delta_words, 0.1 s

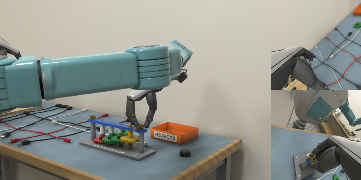R 17 278 1013, 1 100 1, -100 1 -4, 9, tips 15 34 124, 25 58 126, 6 57 126. L -449 170 1288, 0 100 0, -62 0 -78, 96, tips 15 12 123, 21 -106 124, 4 -106 125. Base. Camera 375, 0 17 98, 100 1 0

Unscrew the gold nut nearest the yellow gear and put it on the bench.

R right 1 near 1 cw 8 open 2t500499500i500502500m500500500 L right 1 B500500500
